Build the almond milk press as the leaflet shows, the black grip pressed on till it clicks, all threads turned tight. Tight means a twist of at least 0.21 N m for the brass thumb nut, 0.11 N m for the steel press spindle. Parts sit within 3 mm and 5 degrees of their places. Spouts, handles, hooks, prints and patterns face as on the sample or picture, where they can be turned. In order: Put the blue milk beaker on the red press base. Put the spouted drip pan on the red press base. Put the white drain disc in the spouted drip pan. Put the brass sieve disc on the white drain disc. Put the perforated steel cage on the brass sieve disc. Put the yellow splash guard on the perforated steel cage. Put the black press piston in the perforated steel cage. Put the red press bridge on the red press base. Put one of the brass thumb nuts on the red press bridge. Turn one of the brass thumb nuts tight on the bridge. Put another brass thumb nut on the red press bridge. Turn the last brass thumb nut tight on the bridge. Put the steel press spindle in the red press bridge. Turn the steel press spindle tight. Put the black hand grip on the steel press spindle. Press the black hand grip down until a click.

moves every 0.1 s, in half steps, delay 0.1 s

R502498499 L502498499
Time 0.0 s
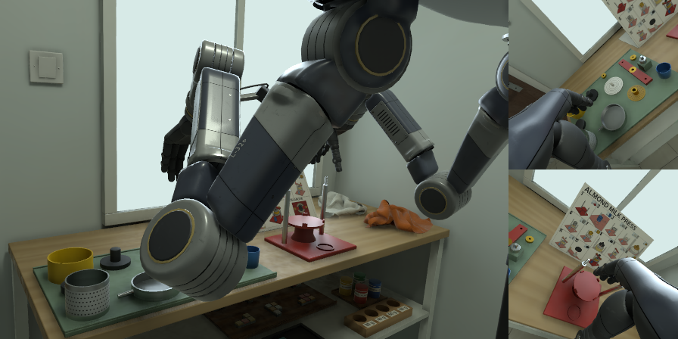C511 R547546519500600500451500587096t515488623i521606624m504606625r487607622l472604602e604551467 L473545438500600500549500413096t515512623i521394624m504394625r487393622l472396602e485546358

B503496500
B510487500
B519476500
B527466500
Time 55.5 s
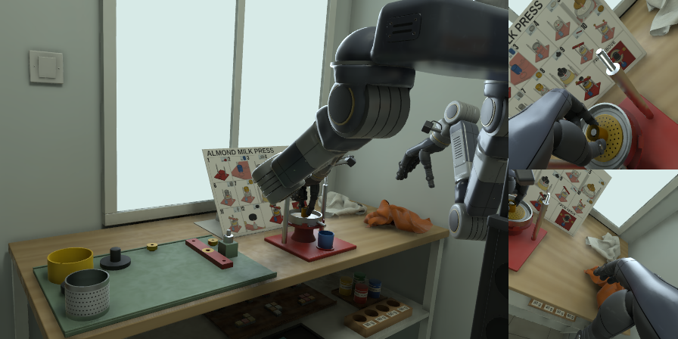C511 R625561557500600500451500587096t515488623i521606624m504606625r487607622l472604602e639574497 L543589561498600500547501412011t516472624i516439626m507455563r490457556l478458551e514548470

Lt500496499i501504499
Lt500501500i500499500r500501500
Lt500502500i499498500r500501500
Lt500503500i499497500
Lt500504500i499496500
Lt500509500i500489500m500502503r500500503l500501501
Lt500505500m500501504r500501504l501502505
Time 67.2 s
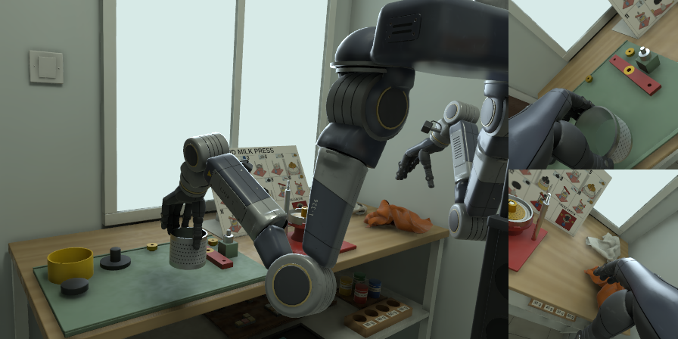C511 R625561557500600500451500587096t515488623i521606624m504606625r487607622l472604602e639574497 L471581472499600500549500413077t515498625i521403627m503409625r488408622l472406608e521575400

L585474559e484498524
L584474557e473494527
L582476558e456486528
L583476560e442480538
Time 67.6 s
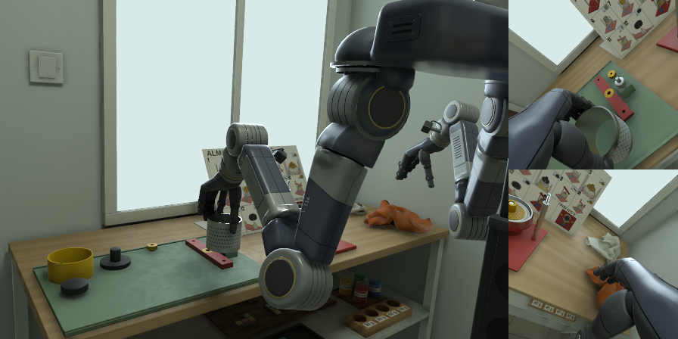C511 R625561557500600500451500587096t515488623i521606624m504606625r487607622l472604602e639574497 L490576486499600500549500413077t515498625i521403627m503409625r488408622l472406608e515574406

L581474561e442478556
L582474562e446476572
L580474563499502498500e453470586
L578472564e463468595
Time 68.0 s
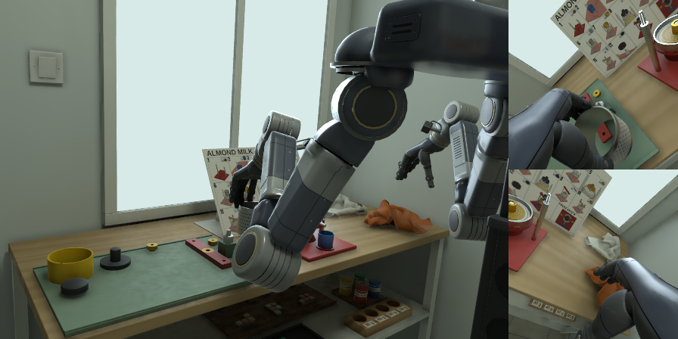C511 R625561557500600500451500587096t515488623i521606624m504606625r487607622l472604602e639574497 L507571500499600500548500412077t515498625i521403627m503409625r488408622l472406608e503568421

L579472566e476464604
L577472567e488462603
L573470568e501460602
L572470571e513458599
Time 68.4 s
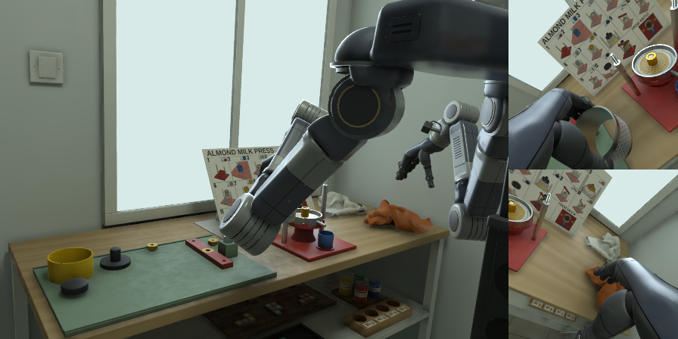C511 R625561557500600500451500587096t515488623i521606624m504606625r487607622l472604602e639574497 L524565515500600499548499412077t515498625i521403627m503409625r488408622l472406608e500560444

L571468572503502501500i499505501m501509500e522456595
L563470575e527454586
L558476577e532456578
L549488581e535460565
